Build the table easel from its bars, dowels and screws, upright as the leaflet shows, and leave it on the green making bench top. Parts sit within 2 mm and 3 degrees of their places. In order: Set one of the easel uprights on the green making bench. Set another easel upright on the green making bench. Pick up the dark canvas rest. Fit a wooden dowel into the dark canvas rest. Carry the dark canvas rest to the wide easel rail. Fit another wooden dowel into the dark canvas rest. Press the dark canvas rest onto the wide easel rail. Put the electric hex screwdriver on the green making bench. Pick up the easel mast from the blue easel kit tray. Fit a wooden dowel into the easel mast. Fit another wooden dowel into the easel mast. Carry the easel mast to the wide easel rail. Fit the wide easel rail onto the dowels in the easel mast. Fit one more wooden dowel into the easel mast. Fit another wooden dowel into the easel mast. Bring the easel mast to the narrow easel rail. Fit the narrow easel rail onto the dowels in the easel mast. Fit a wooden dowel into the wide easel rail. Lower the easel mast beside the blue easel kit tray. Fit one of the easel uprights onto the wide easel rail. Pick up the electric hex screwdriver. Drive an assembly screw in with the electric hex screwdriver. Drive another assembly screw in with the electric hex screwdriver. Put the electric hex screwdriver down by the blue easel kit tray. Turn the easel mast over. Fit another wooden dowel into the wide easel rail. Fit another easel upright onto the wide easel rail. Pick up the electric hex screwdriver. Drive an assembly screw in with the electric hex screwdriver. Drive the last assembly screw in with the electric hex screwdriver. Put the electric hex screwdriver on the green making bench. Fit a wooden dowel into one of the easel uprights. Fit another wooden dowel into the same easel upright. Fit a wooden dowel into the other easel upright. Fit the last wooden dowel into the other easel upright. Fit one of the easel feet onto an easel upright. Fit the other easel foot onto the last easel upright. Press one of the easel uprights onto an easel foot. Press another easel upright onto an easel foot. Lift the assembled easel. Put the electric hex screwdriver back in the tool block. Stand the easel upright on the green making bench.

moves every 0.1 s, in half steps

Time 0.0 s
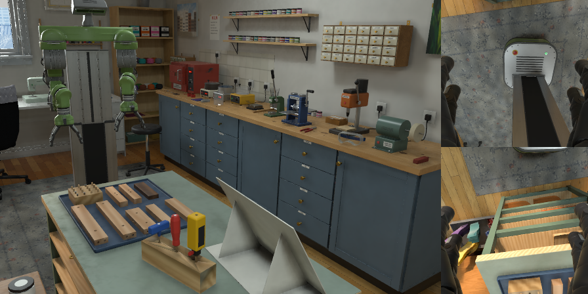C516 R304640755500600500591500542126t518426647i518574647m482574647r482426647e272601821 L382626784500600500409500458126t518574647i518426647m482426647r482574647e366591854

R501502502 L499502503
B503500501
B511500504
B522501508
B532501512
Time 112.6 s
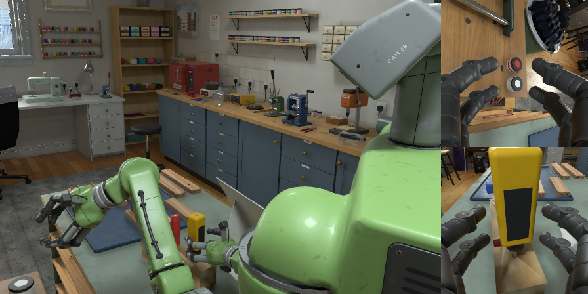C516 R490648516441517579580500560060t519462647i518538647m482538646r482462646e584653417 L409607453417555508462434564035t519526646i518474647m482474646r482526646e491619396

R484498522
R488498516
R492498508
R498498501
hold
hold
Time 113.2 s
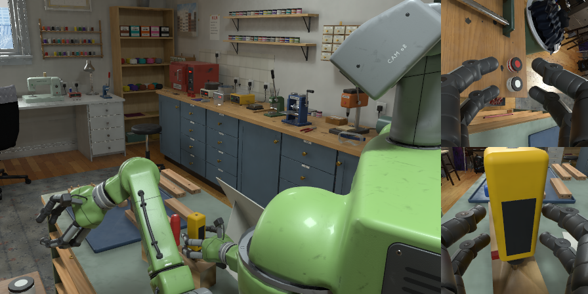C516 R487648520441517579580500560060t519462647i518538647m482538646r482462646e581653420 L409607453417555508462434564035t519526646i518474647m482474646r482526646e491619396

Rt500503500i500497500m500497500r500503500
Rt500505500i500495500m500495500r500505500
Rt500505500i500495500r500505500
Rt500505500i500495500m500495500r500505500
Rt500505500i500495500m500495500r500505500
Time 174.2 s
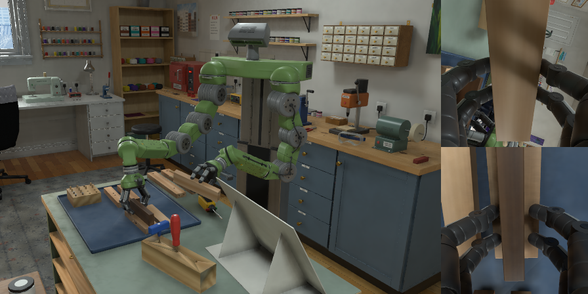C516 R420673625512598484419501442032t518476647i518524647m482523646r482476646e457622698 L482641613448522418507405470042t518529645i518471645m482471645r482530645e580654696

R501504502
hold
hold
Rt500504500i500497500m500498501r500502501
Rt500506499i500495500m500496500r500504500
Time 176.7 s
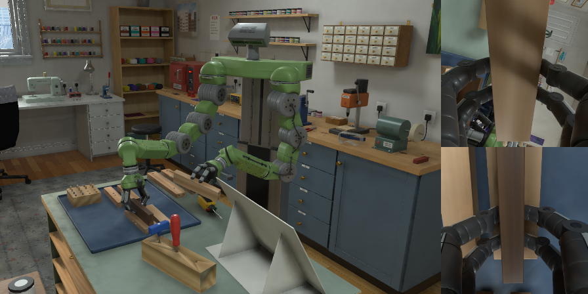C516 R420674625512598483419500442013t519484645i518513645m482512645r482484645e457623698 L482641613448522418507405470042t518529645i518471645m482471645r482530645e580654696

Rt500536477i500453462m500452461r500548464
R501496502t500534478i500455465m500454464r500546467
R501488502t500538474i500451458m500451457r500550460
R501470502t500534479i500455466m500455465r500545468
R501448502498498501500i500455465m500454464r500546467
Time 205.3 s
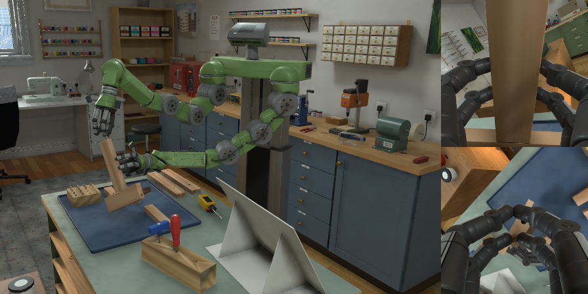C516 R389595628484593466510536593000t518492646i518506646m482510647r482490646e444578697 L403624617444484419425551542042t519529645i518471644m482471644r482530645e514629683

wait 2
Rt500501500i500497499m500495498r500504499
Rt500497500i500503500m500500499r500500499
Rt500493500i500508500m500505499r500496500
Rt500493500i500510500m500506500r500495500
Ri500508501m500506501r500495501
Rm500503501
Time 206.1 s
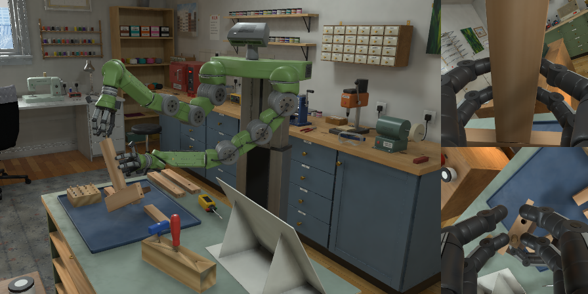C516 R389595628484593466510536593013t518485646i518514646m482515647r482485646e444578697 L402624618444484419425551542042t519530645i518471644m482471644r482530645e514629683

Rm500501500r500499500
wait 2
R502492504
R499486507
R495474513
R491464519
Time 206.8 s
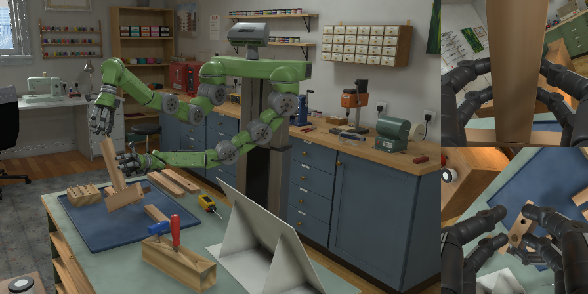C516 R388592629484593466510536593015t518485646i518516647m482516647r482484646e443576698 L402624618444484419425551542042t519530645i518471644m482471644r482530645e514629683

R483464527501500502500
R478476534503500503500
R474510540509502505500
R470546546511506510500
R467576549514506511500
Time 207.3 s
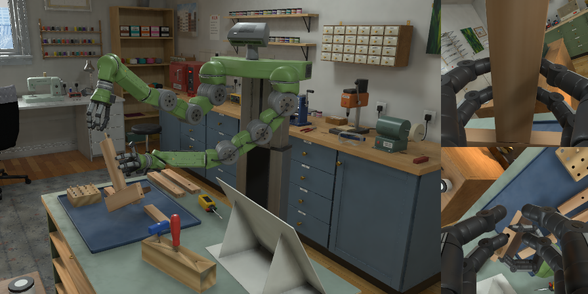C516 R380592639480593471510532594015t518485646i518516647m482516647r482484646e441575701 L402624618444484419425551542042t519530645i518471644m482471644r482530645e514629683

R465588550516506512500
R466592552516508512500
R466594552516508512500
R466594552516508512500
R466592552517506514500
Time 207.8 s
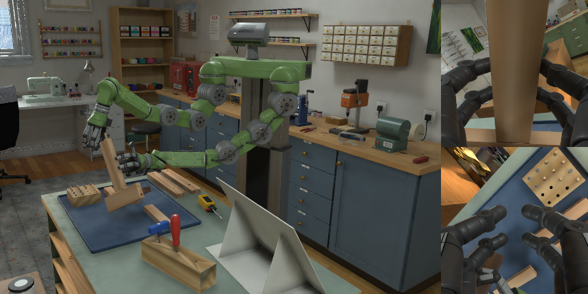C516 R369617652468594486513519597015t518485646i518516647m482516647r482484646e442593706 L402624618444484419425551542042t519530645i518471644m482471644r482530645e514629683

R466592552517506514500
R466594552516508512500
R465592550515508513500
R465594550515506515500
R467588549515506513500
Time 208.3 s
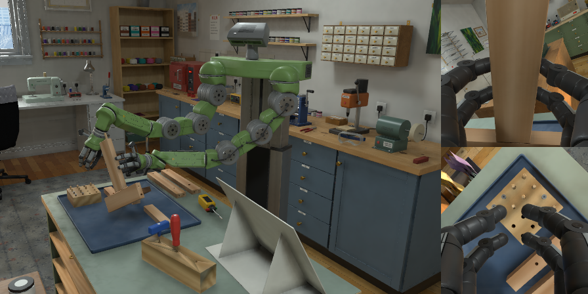C516 R359643666457590502518507598015t518485646i518516647m482516647r482484646e444610711 L402624618444484419425551542042t519530645i518471644m482471644r482530645e514629683

R470580546514506511500
R480560533511506510500
R489536520
R498514510502502504500
R502502505501500502500
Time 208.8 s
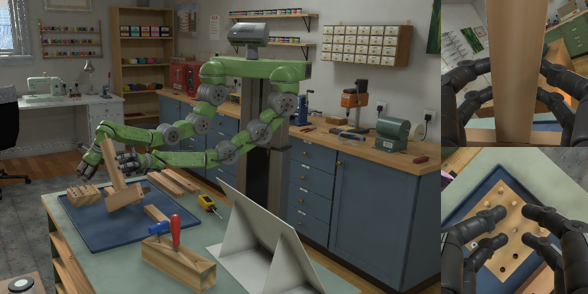C516 R353658674452587511522500598015t518485646i518516647m482516647r482484646e444617713 L402624618444484419425551542042t519530645i518471644m482471644r482530645e514629683

hold
hold
hold
hold
R500502500
R498508501
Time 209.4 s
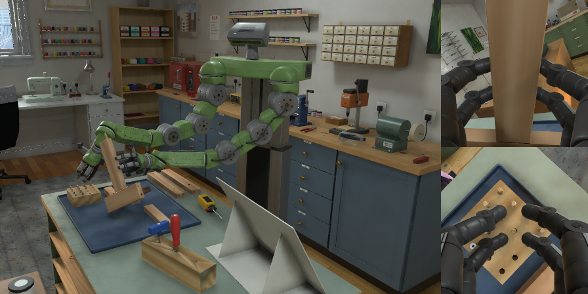C516 R352658674451587511521500598015t518485646i518516647m482516647r482484646e444617713 L402624618444484419425551542042t519530645i518471644m482471644r482530645e514629683

R495518502
R494524501
R496526502
R501524502
R503516501
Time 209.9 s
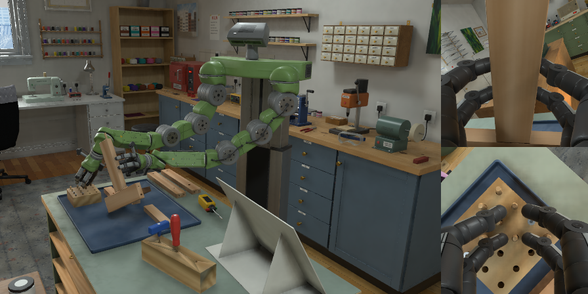C516 R350665674451587511521500598015t518485646i518516647m482516647r482484646e443618713 L402624618444484419425551542042t519530645i518471644m482471644r482530645e514629683

R503510501
hold
hold
Rt500502500i500497500m500498500r500502500
Rt500504500i500495500m500495500r500504500
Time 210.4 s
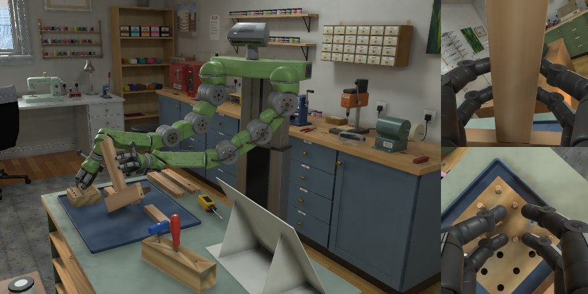C516 R350666674451587511521500598013t518486646i518515647m482515646r482485646e443619713 L403624618444484419425551542042t519530645i518471644m482471644r482530645e514629683

Ri500494499
Rt500504500i500494499m500495500r500505500
Rt500504500i500495500m500495500r500505500
Rt500504500i500496500m500495500r500505500
Rt500504500i500496500m500499500r500500499
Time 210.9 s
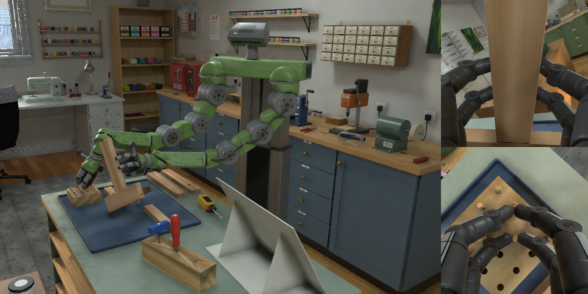C516 R350666674451587511521500598000t518492646i518507647m482511647r482489647e443619713 L403624618444484419425551542042t519530645i518471644m482471644r482530645e514629683

Rt500504500m500500499r500500499
Rt500500499i500498499m500496498r500504498
Rt500503498i500493497m500491497r500510497
Rt500502498i500495497m500493498r500507498
Rt500502499i500496498
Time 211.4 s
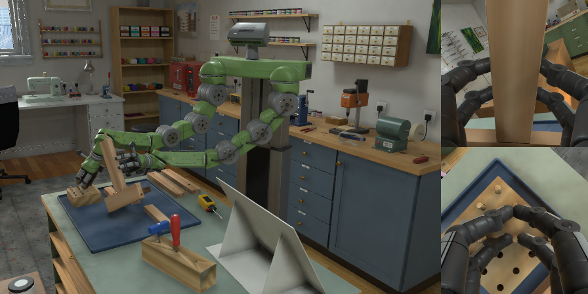C516 R350666674451587511521500598000t518493646i518505646m482510647r482490646e443619713 L403624618444484419425551542042t519530645i518471644m482471644r482530645e514629683

Rr500506498
hold
hold
R503494501
R503488501
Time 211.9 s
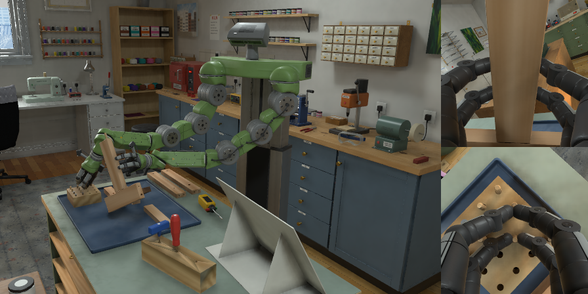C516 R350666674451587511521500598000t518492646i518505646m482510647r482490647e443619713 L402624618444484419425551542042t519530645i518471644m482471644r482530645e514629683

R503474501
R504462500
R506450499
R509440496
R518430486494498496500
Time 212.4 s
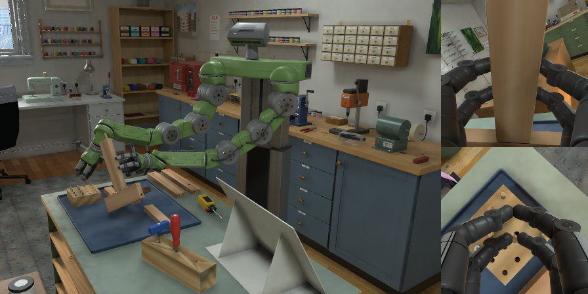C516 R351654673451587510521501598000t518492646i518505646m482510647r482490647e443615713 L402624618444484419425551542042t519530645i518471644m482471644r482530645e514629683

R527424473490496493500
R537418460487496490500e495450485 Le497498497
R546416449484496488500
R548416446483494486500
R548416446483494486500
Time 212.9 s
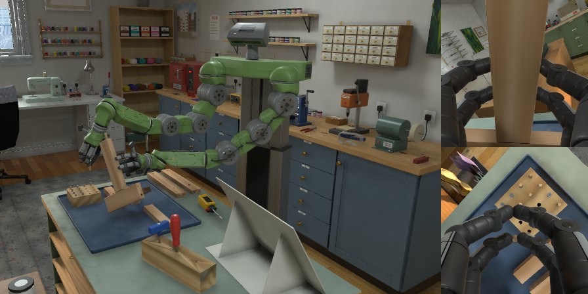C516 R362634661460592496517512598000t518492646i518505646m482510647r482490647e443604710 L403624618444484419425551542042t519530645i518471644m482471644r482530645e514629683

R548416446482494484500
R548416446482494484500
R548418446483494486500
R548418446483494486500
R549418448483494486500
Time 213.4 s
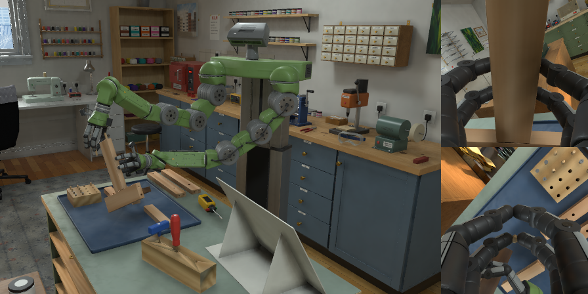C516 R374612645473594479515525596000t518492646i518505646m482510647r482490647e442590705 L402624618444484419425551542042t519530645i518471644m482471644r482530645e514629683

R547418449481494486500
R546422451481494486500
R542430456484494488500
R532448468490496491500
R521468482493498494500
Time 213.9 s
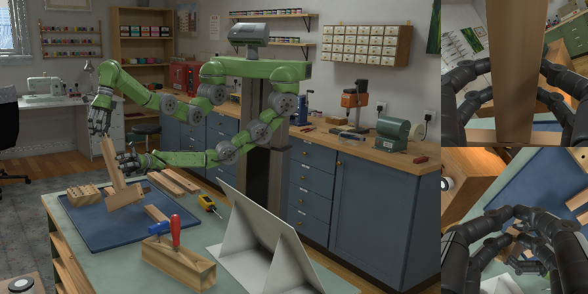C516 R384595633484593466514536592000t518492646i518505646m482510647r482490647e442578701 L403624618444484419425551542042t519530645i518471644m482471644r482530645e514629683

R512484493
R506494499
hold
Lt499453474i501560454m501560455r501438454
Li501560454m501560455r501438454
R504502500 Li501560455m501560456r501438455
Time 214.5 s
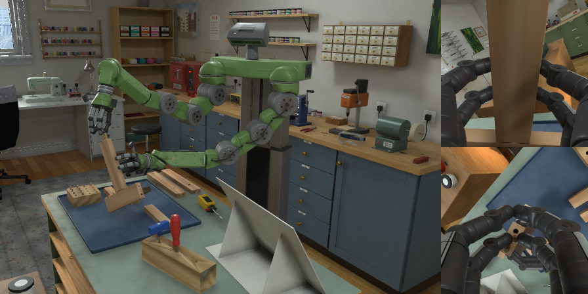C516 R384594633485593465514537592000t518492646i518505646m482510647r482490647e442576700 L402624618444484419425551542042t518530645i518471644m482471644r482530645e514629683

R502508499498500501500 Li501560455m501560455r501439455
hold
hold
hold
R505498502
hold
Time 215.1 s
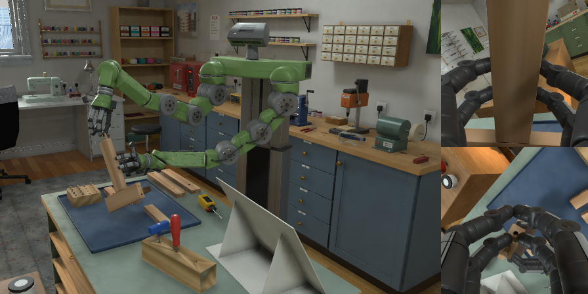C516 R384596632485592464514538592000t518492646i518505646m482510647r482490647e442578700 L402624618444484419425551542042t517530645i518471644m482471644r482530645e514629683

R504498500503500501500
R503500501
R503502501503498501500
R503504501503498501500
R504504500
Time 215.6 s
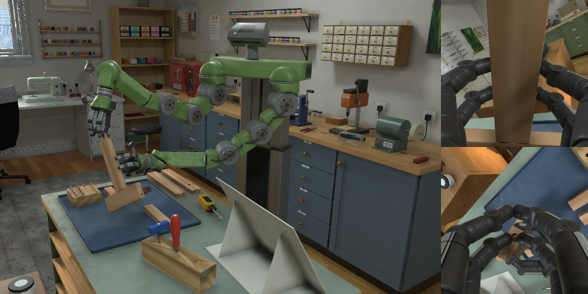C516 R383597632485593467513535593000t518492646i518505646m482510647r482490647e442577700 L402624618444484419425551542042t517530645i518471644m482471644r482530645e514629683

R508506499
R508506499
R508504499i500497499
hold
R506500499
hold
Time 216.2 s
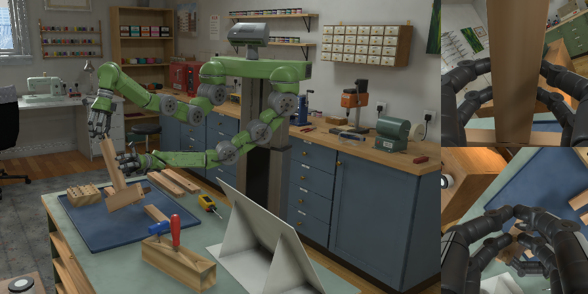C516 R384598631485593467513535593000t518493646i518506646m482510647r482490647e442578699 L403624617444484419425551542042t517530645i518471644m482471644r482530645e514629683

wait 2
Rt500499500i500500499m500497499r500503499
Rt500495500i500506500m500502499r500498499
Rt500492501i500510501m500506500r500495500
Ri500509501m500506500r500494500
hold
Rm500502500r500498500
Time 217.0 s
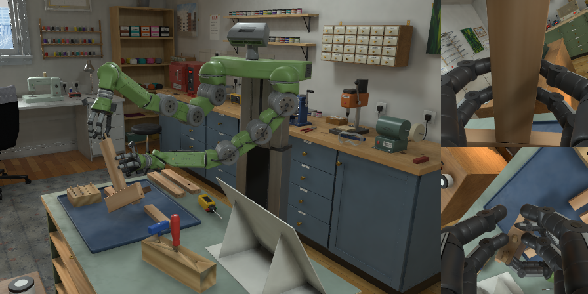C516 R384598631485593467513535593015t518484647i518515647m482516647r482484646e442578699 L402624618444484419425551542042t517530645i518471644m482471644r482530645e514629683

hold
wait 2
R502494505
R501486506 L506496499
R495474513 L516492497494502501500
R490464517500502500500t500497500i500503500m500502500r500497500 L534486494488506503500
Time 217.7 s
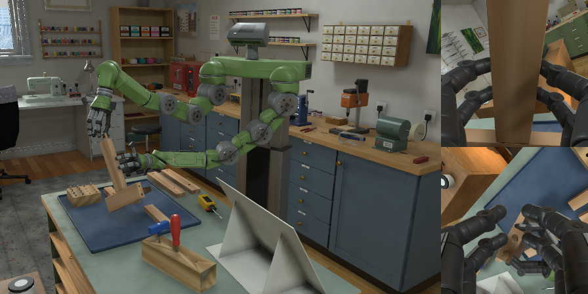C516 R383596632485593467513535593016t518484647i518516647m482516646r482484646e441576700 L403624617444483419425551541042t517530645i518471644m482471644r482530645e515630683

R491460519499508498500t500492500i500508500m500508500r500492500 L562478486479510507500
R495468518499518492500t500487500i500513500m500513500r500487500 L585470480470512511500
R506496508495538485500t500485500i500516500m500515500r500485500 L602466475464514513500
R516528497494556476500m500511500 L608464472463516514500
R526554489493570470500 L608464472461516515500
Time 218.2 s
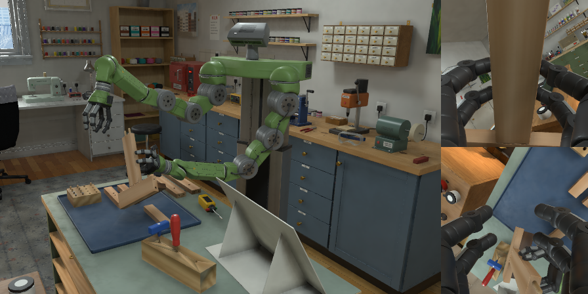C516 R382593635486594468540535585048t518468647i518532647m482531647r482469647e440574700 L425616612438459434424554537042t517530645i518471644m482471644r482530645e537646680

R529564487492578466500i500502500 L606464473459514516500
R534568487492582466500 L602466473462514517500
R535566491494582467500 L593468477465514515500
R538564492496582467500 L568476486474512511500
R539564494496582467500 L542484492482508508500
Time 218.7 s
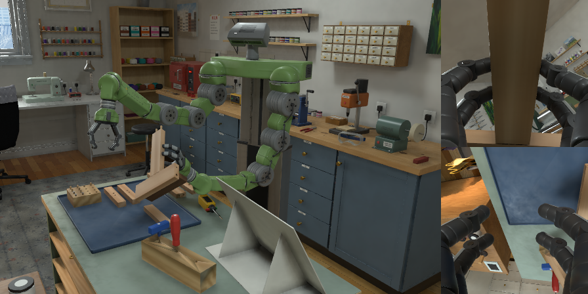C516 R390611631492595470594517530052t518466647i518534647m482534647r482466646e442590698 L449608607437435457422555531042t517530645i518471644m482471644r482530645e552652678

R540564496497584469500 L523490497
R539564498500584470500
R541562499500582470500 L501494502496500502500
R542562501500582470500 L501494502
R544562505502584471500
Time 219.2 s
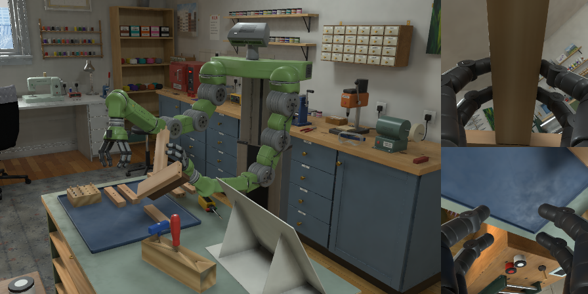C516 R400629630498596473589489455052t518466647i518534647m482534647r482466646e447606698 L451608606438432461421554530042t517530645i518472644m482471644r482530645e552652677

R544560507502584471500
R546558506503584472500
R545556509505584472500
R549556511506584473500
R549556513506584473500
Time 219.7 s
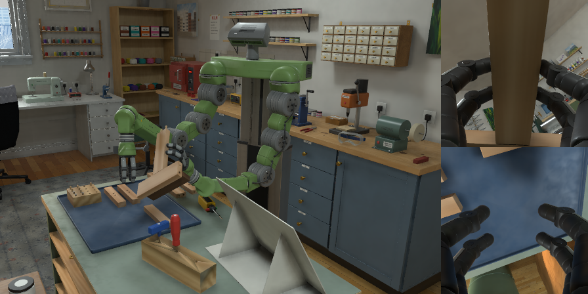C516 R412645632503597477527477406052t518466647i518534647m482534647r482466646e454620700 L451607606438432461421554530042t517530645i518472644m482471644r482530645e552652677

R548554516508584474500
R547552517508584474500
R549550518509584476500
R551550521511584475500
R547546523512582477500
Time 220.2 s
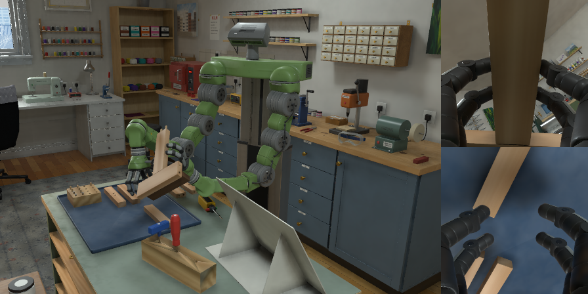C516 R425660636508598480448487415052t518466647i518534647m482534647r482466646e461632705 L451607606438432461421554530042t517530645i518472644m482471644r482530645e552652677

R544540520511574480500
R533530516507556486500
R521518513505536491500
R512508508503516497500
R505500502502504499500
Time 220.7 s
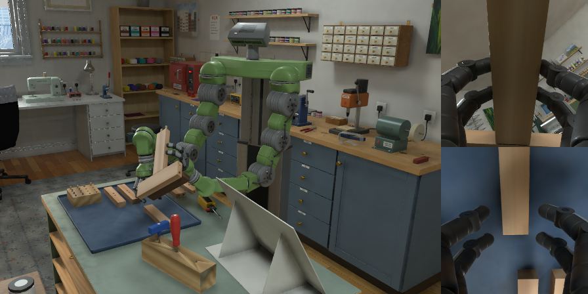C516 R432667640511598482416500446052t518466647i518534647m482534647r482466646e466638709 L451607606438432461421554530042t517530645i518472644m482471644r482530645e552652677

hold
R501496502
hold
R503502501
R504508498
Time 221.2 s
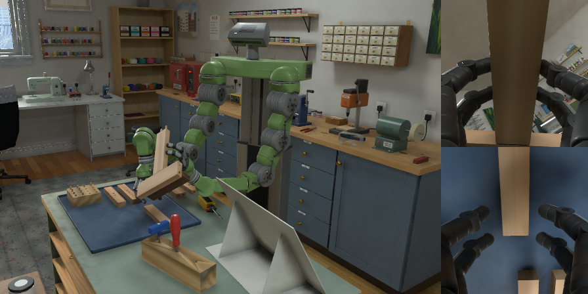C516 R432668640511598483416500446052t518466647i518534647m482534647r482466646e465638708 L451607606438432461421554530042t517530645i518472644m482471644r482530645e552652677

R504516494
R506522493
R507528495497500499500
R503530497
R502528499
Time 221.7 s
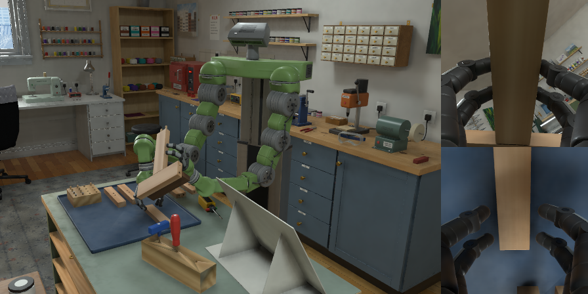C516 R433675638512598482416500446052t518466647i518534647m482534647r482466646e466640709 L451607606438432461421554530042t517530645i518472644m482471644r482530645e552652677

R503524501
R503516503
R502510504
hold
hold
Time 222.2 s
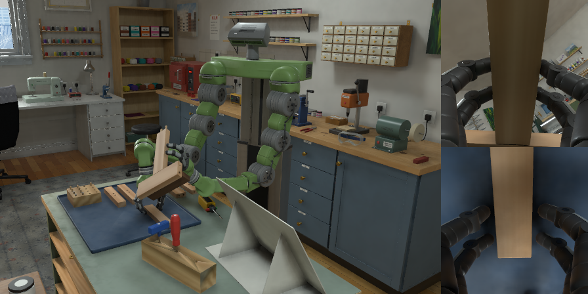C516 R433679638512598482416500446052t518466647i518534647m482534647r482466646e467641710 L451607606438432461421554530042t517530645i518472644m482471644r482530645e552652677

hold
Rt500505500i500495500m500495500r500505500
hold
Rt500506500i500495500m500495500r500505500
Rt500506500i500495500m500495500r500505500
Rt500506500i500494500m500495500r500505500
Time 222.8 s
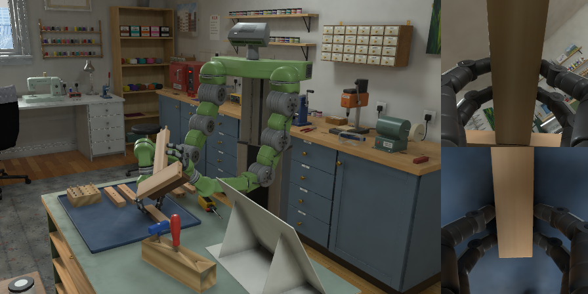C516 R433679638512598482416500446038t518473647i518528647m482528647r482473647e467641710 L451607606438432461421554530042t517530645i518472644m482471644r482530645e552652677

Rt500506500i500494500m500495500r500505500
Rt500502500i500499500m500499500r500501500
Rt500521492i500471489m500472489r500528489
Rt500539479i500449468m500449469r500550469
Rt500549465i500439447m500439448r500560449
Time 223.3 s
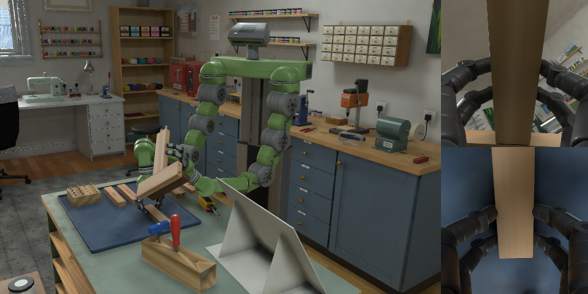C516 R433679638512598482416500446033t518477646i518525646m482526646r482477646e467641710 L451608606438432461421554530042t517530645i518472645m482471644r482530645e552652677

Rt500547467r500558451
Ri500439448m500440449
Rm500440450r500557453
Ri500439449m500440451 Lt501453475i499560454m499560457
hold
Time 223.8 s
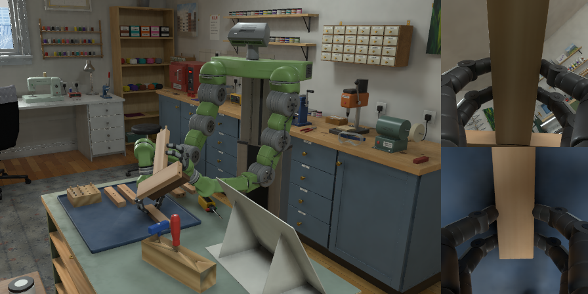C516 R433679638512598482416500446032t518477645i518525646m482525645r482477645e467641710 L451607606438432461421554530042t518530645i518472644m482472644r482530645e552652677

hold
Lt500452473i500560456
hold
hold
hold
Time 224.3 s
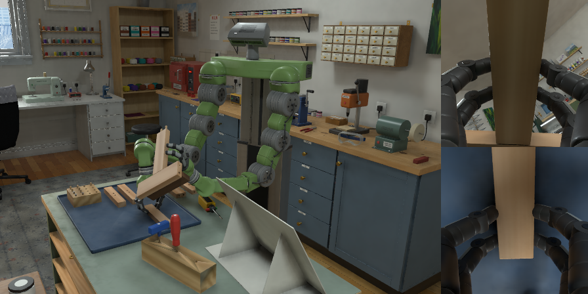C516 R433679638512598482416500446032t518477645i518525646m482525645r482477645e467641710 L451607606438432461421554530042t518530645i518472644m482472644r482530645e552652677

hold
hold
hold
hold
hold
